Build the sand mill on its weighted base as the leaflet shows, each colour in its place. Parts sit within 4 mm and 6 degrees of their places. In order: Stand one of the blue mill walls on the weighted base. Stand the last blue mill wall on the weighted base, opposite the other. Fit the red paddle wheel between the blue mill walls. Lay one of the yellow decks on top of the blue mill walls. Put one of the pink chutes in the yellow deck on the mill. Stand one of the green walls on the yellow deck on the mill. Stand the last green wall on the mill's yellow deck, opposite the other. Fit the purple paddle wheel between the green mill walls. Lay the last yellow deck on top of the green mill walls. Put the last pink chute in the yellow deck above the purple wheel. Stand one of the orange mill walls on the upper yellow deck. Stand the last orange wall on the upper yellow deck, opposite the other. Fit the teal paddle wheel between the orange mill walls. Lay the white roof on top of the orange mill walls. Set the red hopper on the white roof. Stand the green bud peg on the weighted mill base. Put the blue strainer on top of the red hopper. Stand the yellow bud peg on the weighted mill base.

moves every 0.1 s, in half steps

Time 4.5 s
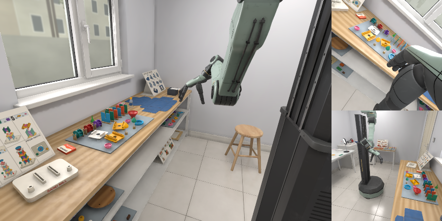C521 R544584513500600500404500528115t519487648i527625649m505626650r484626645e564549427

hold
B500500499
B501500495
B502500490
B503500484
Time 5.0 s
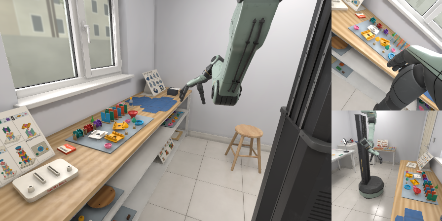C521 R546584514500600500405500530115t519487648i527625649m505626650r484626645e565549428

B503500479
B504500474
R503500499 B505500470
B506500466
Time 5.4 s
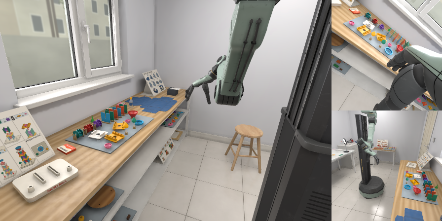C521 R556584516500600500407500537115t519487648i527625649m505626650r484626645e568549429

B506500462
B507500457
B508500453
B509500449
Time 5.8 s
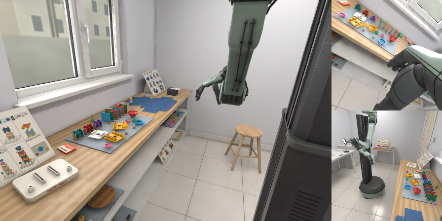C521 R573584519500600500413500549115t519487648i527625649m505626650r484626645e573549430

B509500446
R500500500 B510499443
B510499440
B510499438
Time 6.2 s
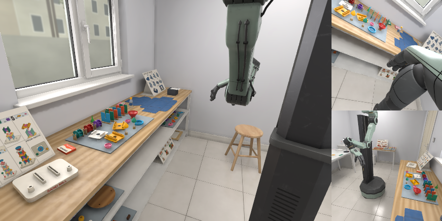C521 R596584518500600500422500563115t519487648i527625649m505626650r484626645e581549431

B511499436
B512499434
R500500500 B511499433
B511499432
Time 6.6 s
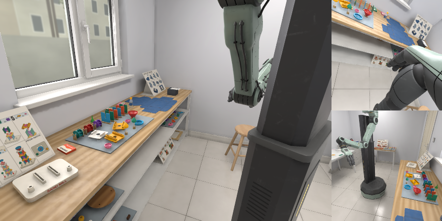C521 R622584513500600500437500577115t519487648i527625649m505626650r484626645e590549431

B512499431
B512499431
B512499431
B512499431
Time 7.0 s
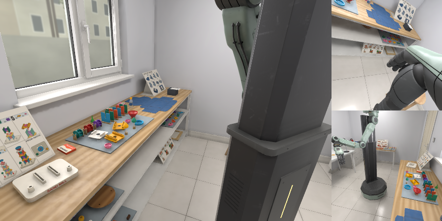C521 R648584501500600500455500589115t519487648i527625649m505626650r484626645e599549428

B511499431
B511499433
B511499435
B511499437
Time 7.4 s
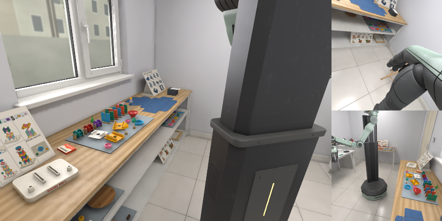C521 R671584485500600500474500597115t519487648i527625649m505626650r484626645e607549424

B510499438
B510499441
B509499444
B509499447
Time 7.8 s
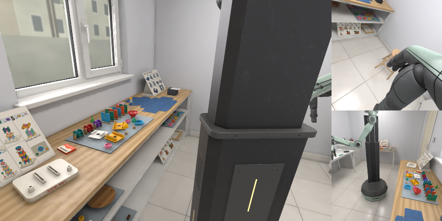C521 R687584467500600500492500600115t519487648i527625649m505626650r484626645e613549419

B508499450
B508499454
B507499458
B506499462
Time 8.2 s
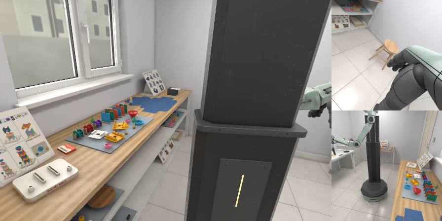C521 R697584451500600500507500600115t519487648i527625649m505626650r484626645e618549414

B505499467
R499498502 B505499471
B504500476
R499500502 B503500481
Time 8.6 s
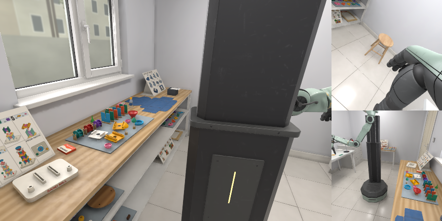C521 R703584441500600500516500599115t519487648i527625649m505626650r484626645e620549411

B502500485
B502500490
B501500495
R499500502 B502500501
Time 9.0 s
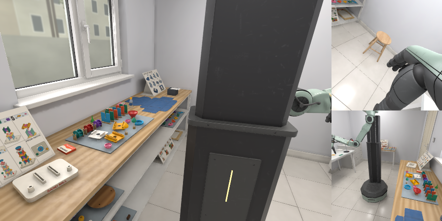C521 R704584437500600500519500598115t519487648i527625649m505626650r484626645e621549409

B506500508
B511500518
B517500527
R499500506 B522500535
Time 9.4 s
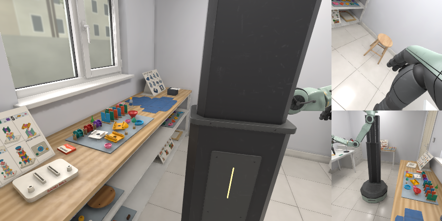C521 R703584448500600500515500599115t519487648i527625649m505626650r484626645e620549417

B527501543
B531501550
B535502555
R499500502 B538502560
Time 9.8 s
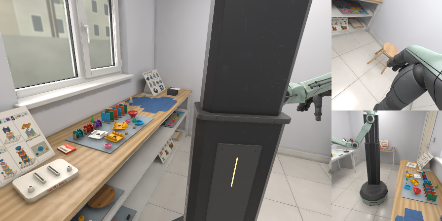C521 R696584481500600500501500600115t519487648i527625649m505626650r484626645e618549438

B540503563
R498500503 B542503566
B544503567
B545503567
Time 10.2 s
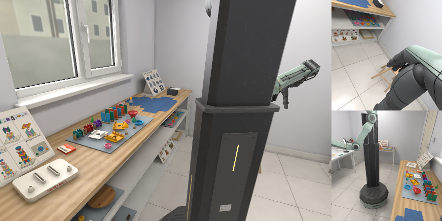C521 R678584524500600500482500598115t519487648i527625649m505626650r484626645e610549468

B545503567
B543503565
B542503563
B540503559
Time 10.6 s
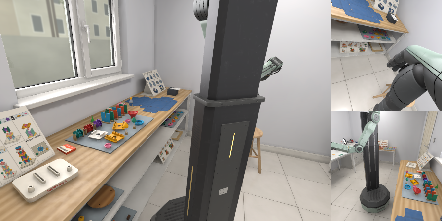C521 R650584565500600500462500593115t519487648i527625649m505626650r484626645e596549496

B537503554
B533502548
R502498497 B530502542
B526502536
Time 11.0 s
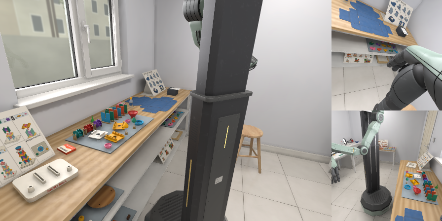C521 R624584592500600500448500586115t519487648i527625649m505626650r484626645e581549515

B520501529
R501500498 B515501521
B510501514
R505498496 B505501507
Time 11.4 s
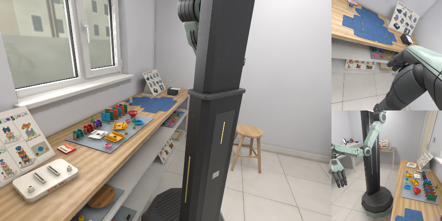C521 R611584603500600500442500582115t519487648i527625649m505626650r484626645e573549523

hold
hold
hold
hold
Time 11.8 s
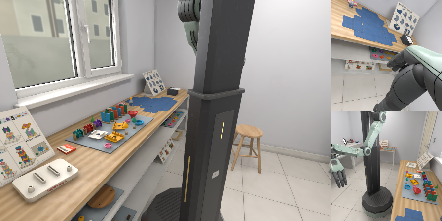C521 R611584603500600500442500582115t519487648i527625649m505626650r484626645e573549524

B500500500
R500506500
R500518500e500518500
R500532500e500536500
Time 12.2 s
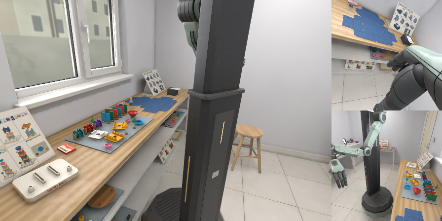C521 R611586603500600500442500582115t519487648i527625649m505626650r484626645e573550523

R500544500e500544500
R500552500e498544499
R500550500e498544499
R500542500e500542500
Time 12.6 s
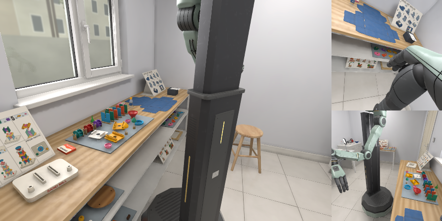C521 R611597603500600500442500582115t519487648i527625649m505626650r484626645e573560523

R500540500e500542500
R498542499e498542499
R498540499e500540500
R500536500e500538500
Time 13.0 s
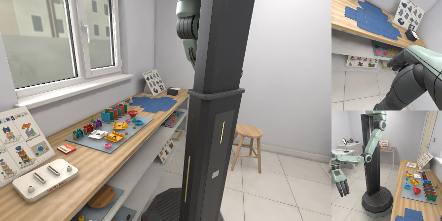C521 R611606603500600500442500582115t519487648i527625649m505626650r484626645e573569523

R500536500e500538500
R500536500e500538500
R500528500e502538501
R500514500e503526502
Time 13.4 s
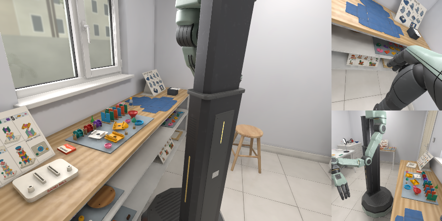C521 R611614603500600500442500582115t519487648i527625649m505626650r484626645e573578523

hold
hold
hold
hold
